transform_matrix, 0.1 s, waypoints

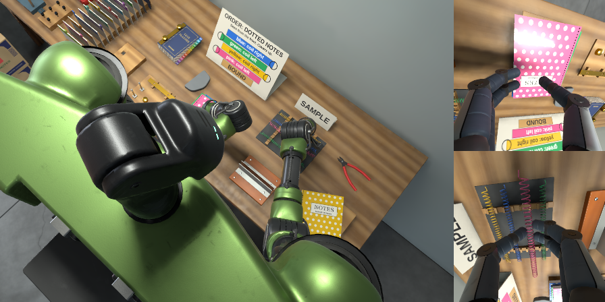R 546 7 78, 1 1 -100, -100 3 -1, 7, tips 0 -12 144, 12 12 146, -12 13 146. L 388 283 120, -1 21 -98, -7 98 21, 30, tips 0 24 146, 12 -23 146, -12 -23 147. Base. Camera 14 -131 1336, 26 23 -94, 65 -76 -1
right matrix: -0.026 -1.000 0.006 0.546 -1.000 0.026 0.013 0.007 -0.013 -0.006 -1.000 0.078; gripper: 0.007; thumb: 0.000 -0.012 0.144; index: 0.012 0.012 0.146; middle: -0.012 0.013 0.146
left matrix: -0.997 -0.070 -0.010 0.388 -0.071 0.976 0.208 0.283 -0.005 0.208 -0.978 0.120; gripper: 0.030; thumb: 0.000 0.024 0.146; index: 0.012 -0.023 0.146; middle: -0.012 -0.023 0.147
base: 0.000 0.000 0.000

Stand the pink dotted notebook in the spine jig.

right matrix: -0.026 -1.000 0.003 0.535 -1.000 0.026 0.012 -0.004 -0.012 -0.003 -1.000 0.099; gripper: 0.000; thumb: 0.000 -0.002 0.140; index: 0.012 0.004 0.143; middle: -0.012 0.004 0.143
left matrix: -0.997 -0.070 -0.010 0.389 -0.071 0.975 0.209 0.283 -0.005 0.209 -0.978 0.120; gripper: 0.031; thumb: 0.000 0.025 0.145; middle: -0.012 -0.024 0.147
